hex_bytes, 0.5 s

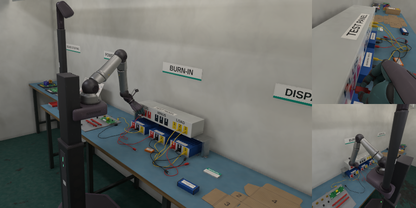R -74 711 1995, 41 86 31, 60 1 -80, 0, tips 13 39 123, 16 60 125, 7 45 63, -10 43 56, -22 42 51. Base. Camera 887, 2 29 96, 100 -5 0

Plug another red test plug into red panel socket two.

82E7F280D7DB7F582DFFF7E18047FE8008008008017FD7F38008008007F48067F9800800800
